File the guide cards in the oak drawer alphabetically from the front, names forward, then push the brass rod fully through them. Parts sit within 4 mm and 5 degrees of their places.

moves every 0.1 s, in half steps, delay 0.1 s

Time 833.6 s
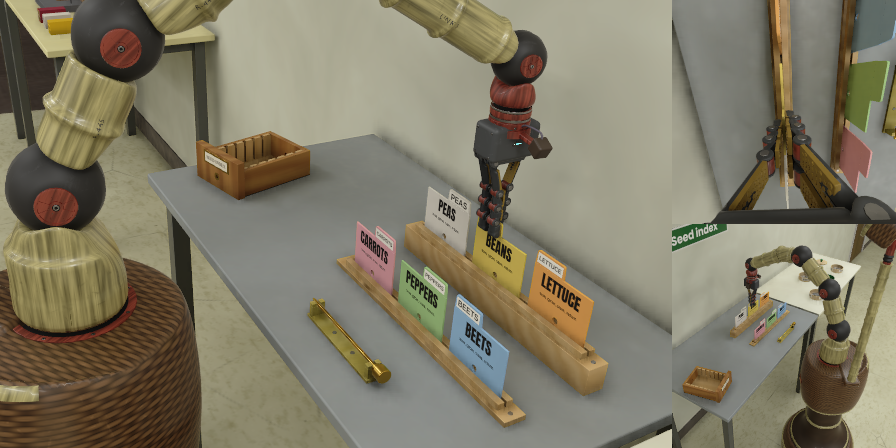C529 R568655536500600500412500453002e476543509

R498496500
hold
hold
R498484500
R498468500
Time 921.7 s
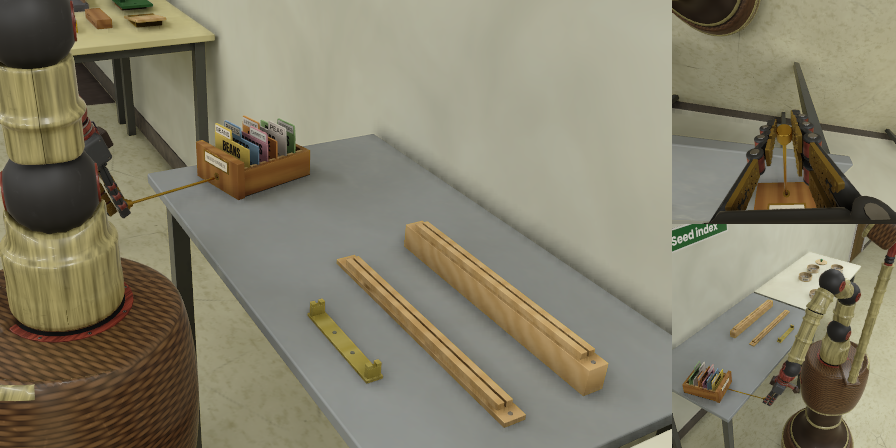C529 R396687602527593525433500574020e393535531

R507496504
R506496501
R506496501
R505496503
R505496503
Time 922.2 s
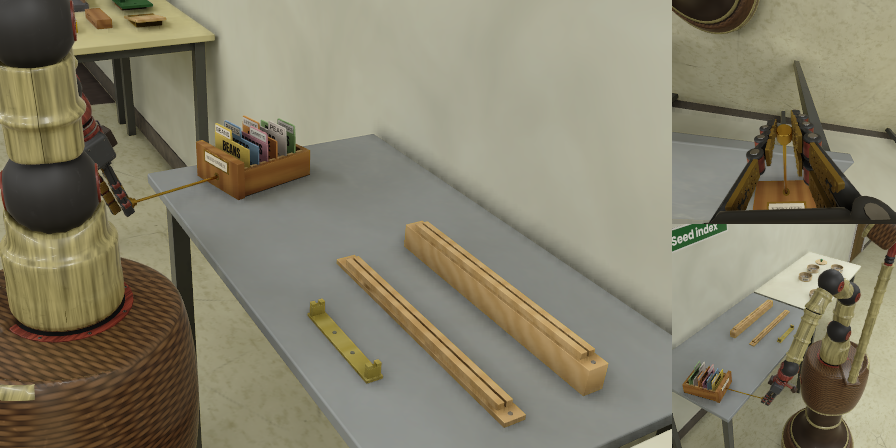C529 R398687604527593525433500574020e394535532

R505496503
R507496504500500502500
R508496502
R508498502
R508498502
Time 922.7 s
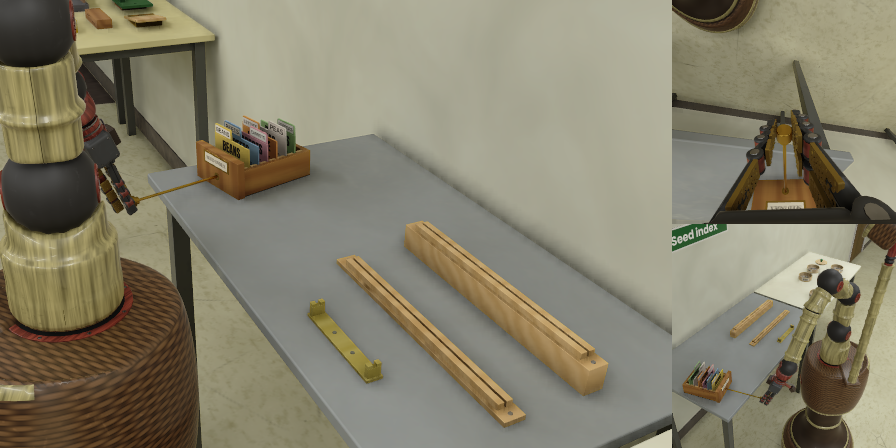C529 R399687605527593525432500573020e395535532

R507498504500500502500
R507498504
R507498504
R506496501
R506496501
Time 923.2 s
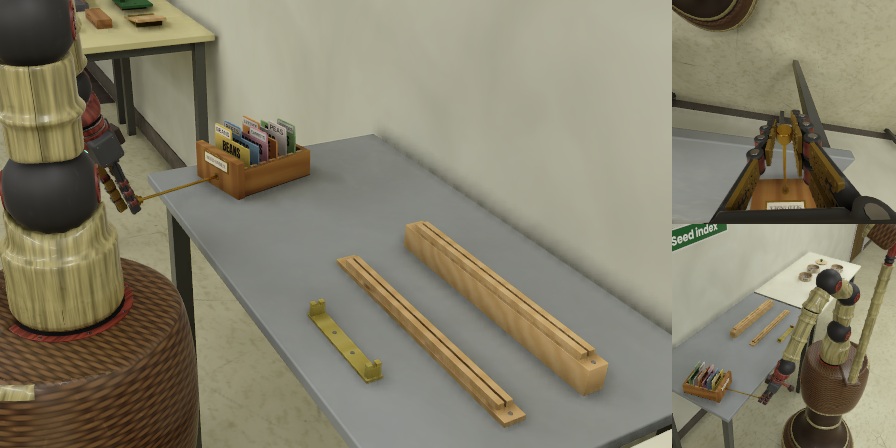C529 R400687606526593525432500573020e395535533

R507498504498500502500
R507498504
R507498504
R508496502
R506496501
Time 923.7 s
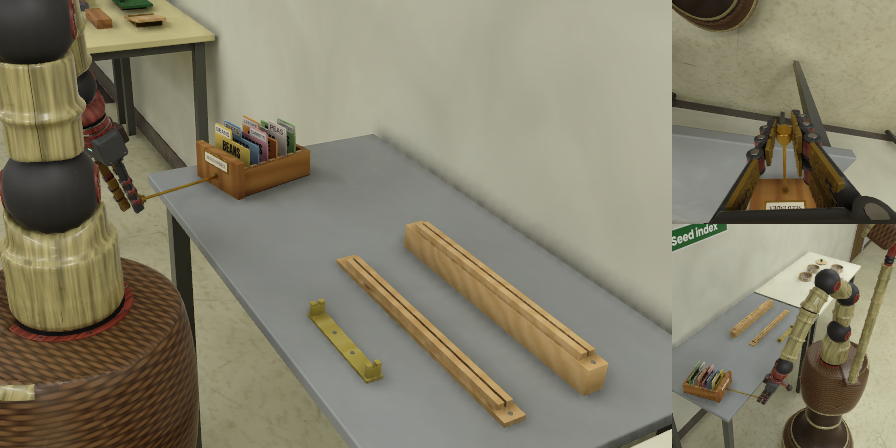C529 R402687608525594524432500573020e396535535

R505496503500500502500
R507498504
R507498504
R507498504
R507496504
